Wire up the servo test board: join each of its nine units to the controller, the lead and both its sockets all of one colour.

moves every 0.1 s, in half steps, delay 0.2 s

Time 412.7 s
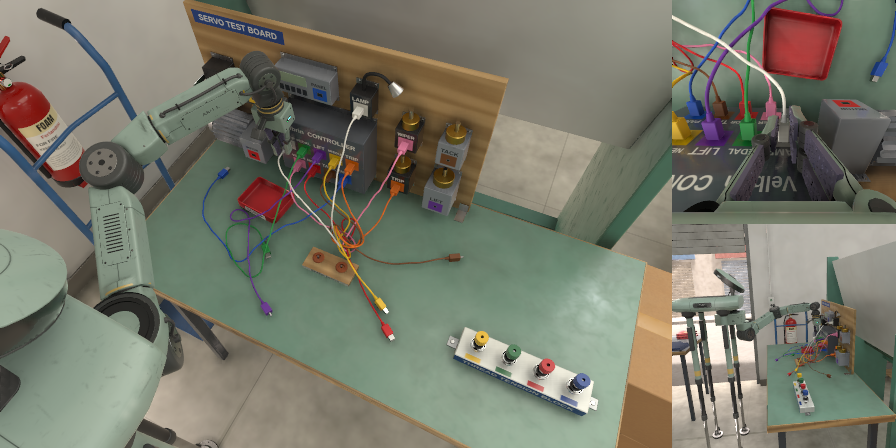C557 R451716453504600509410500543013e376669395

R498498496498500501519
hold
hold
hold
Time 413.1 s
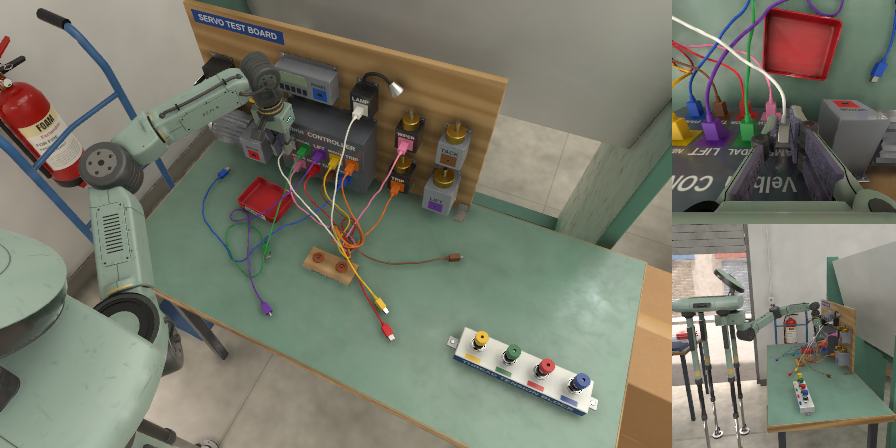C557 R451716452504600508410500543024e376669395

hold
hold
R500496496
R491482478
R483466453500504500500e464474478
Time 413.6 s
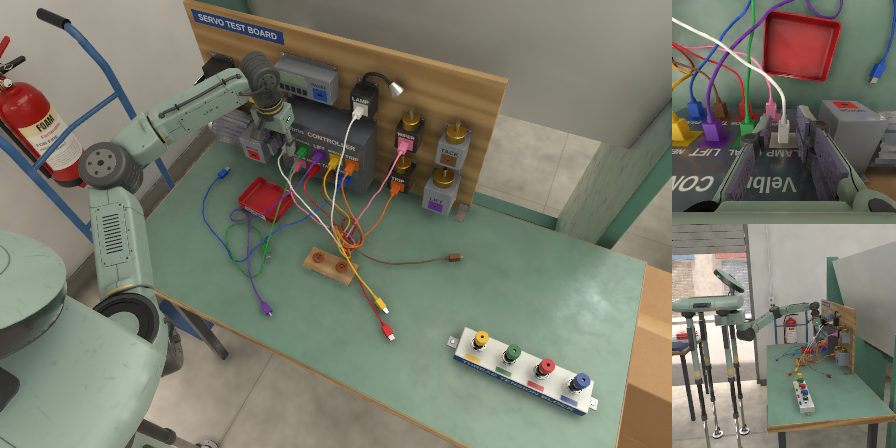C557 R451716452503600508410500543032e376669395

R485462420500518500500e452472471
R495466395500532500500e449478470
R519480381498546501500e465488479
R543490380498556501500e491498496
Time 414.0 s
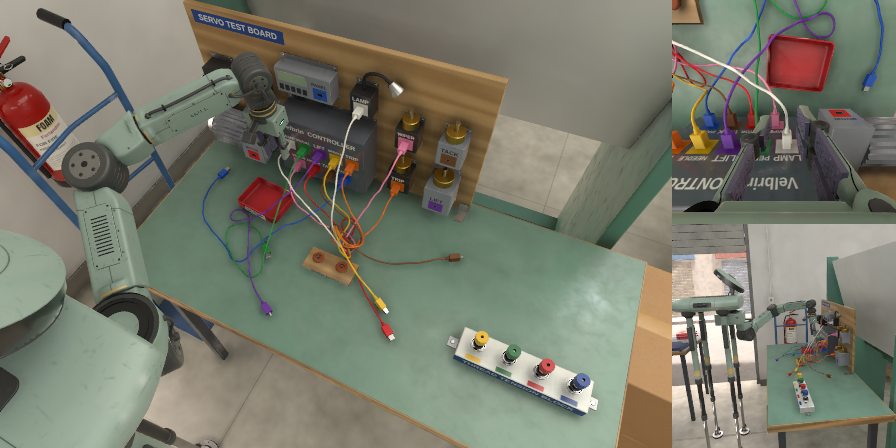C557 R448709439504600509414499551032e367664390

R558500384498562501500e513506509
R563504394498564501500e529510517
R564508405498564501500e539510521
R566510409497566499500e547514523
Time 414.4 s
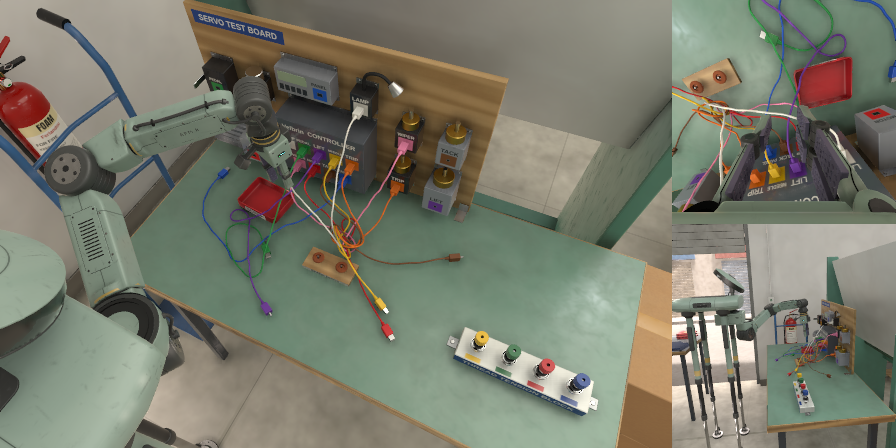C557 R457707415507600507441499581032e368664390

R563512417497564499500e553516525
R564512419498566501500e562516525
R563514419498566501500e567514522
R563516419497564499500
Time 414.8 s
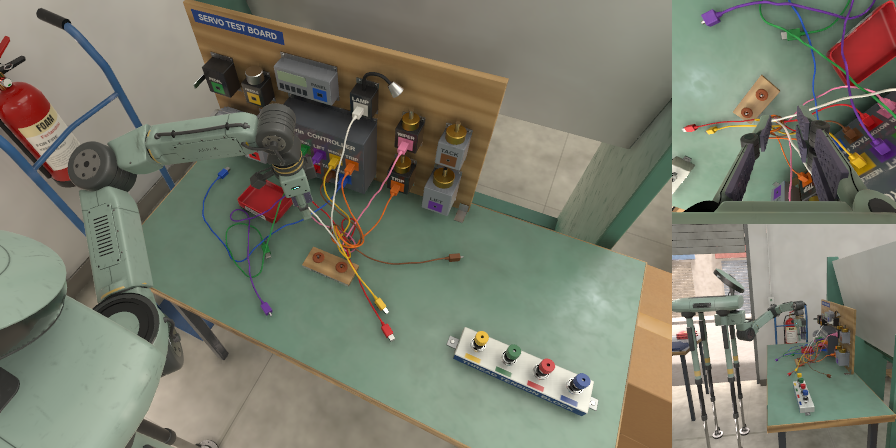C557 R471709395508600502487499599032e380667395

R563518419499562498500
R565520416500564500500e588518514
R567524415500564500500e591514508
R569526414499564498500e596518504
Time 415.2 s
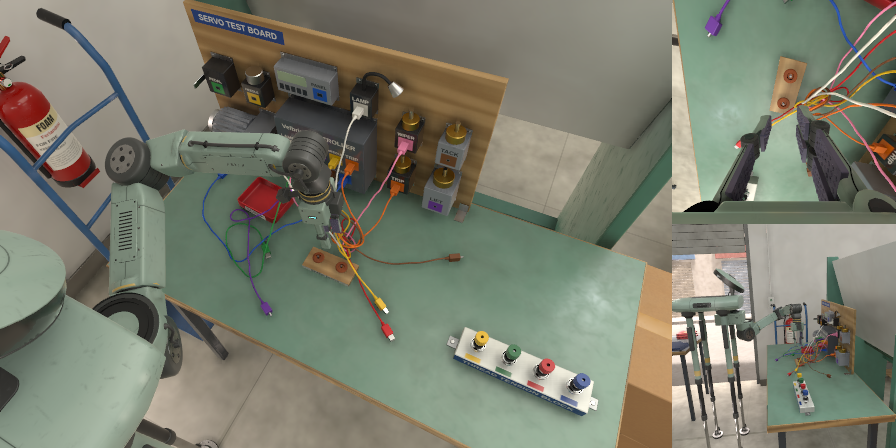C557 R485713378508600497535500594032e397671399

R571534410499560498500e602522498
R573546405500558500500e609526490
R568560412500550500500e603534487
R557570427499540498500e584536485
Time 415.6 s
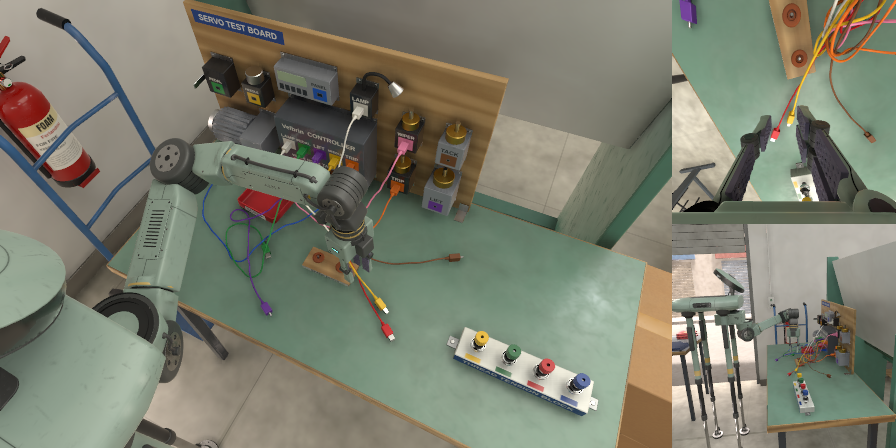C557 R500720358506600494574500568032e419675399

R537568453499524498500e554536491
R518556478499508498500e523526497
R506532495499502498500
hold
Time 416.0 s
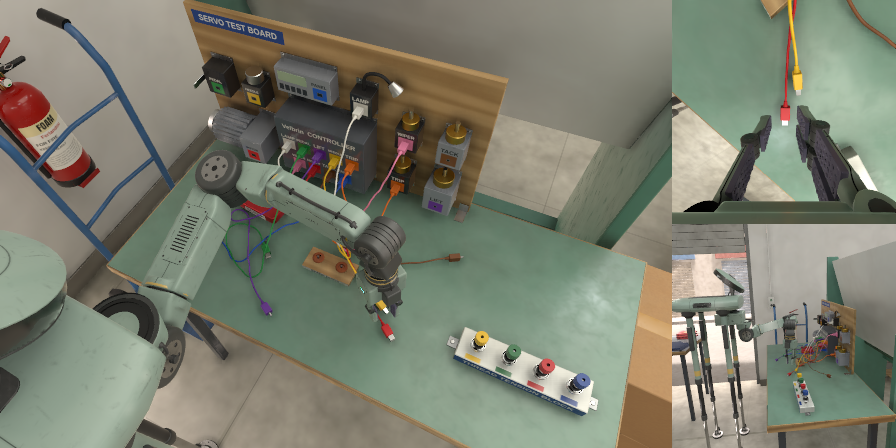C557 R511735344504600493589500546032e433682396

hold
hold
R501518502
R499536503
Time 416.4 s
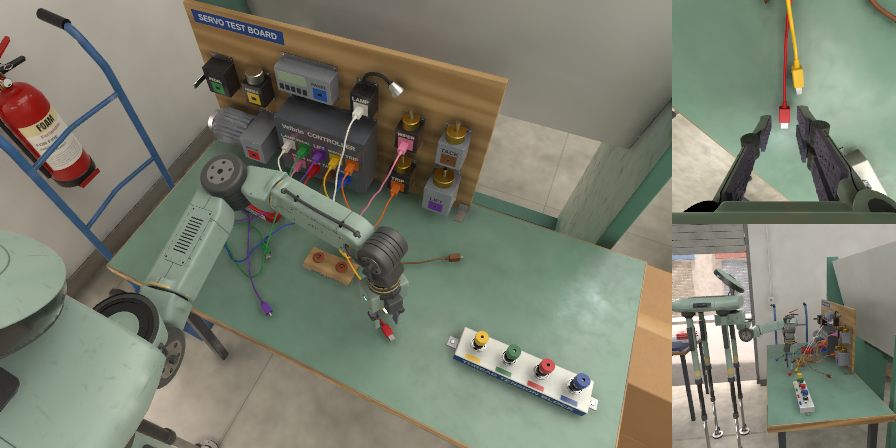C557 R511737344504600493589500546032e432682397

R499544503
R501540502
R500532500
R499522498
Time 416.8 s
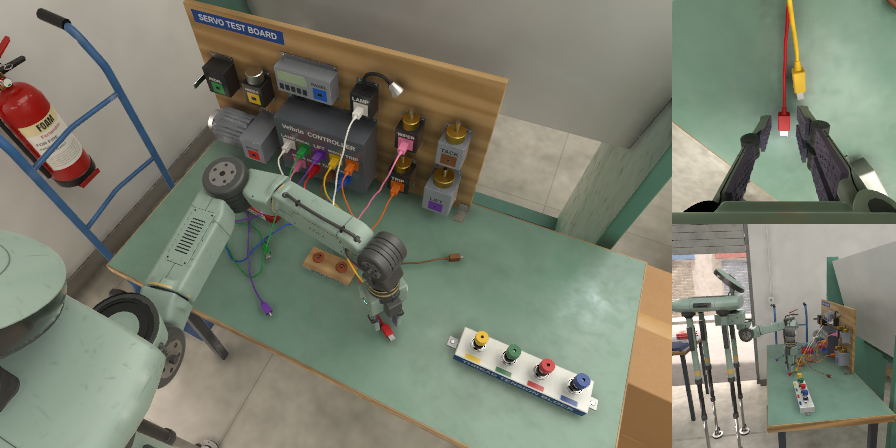C557 R511745345504600493589500546032e432687397

R499510498
hold
hold
R501500502500500500468
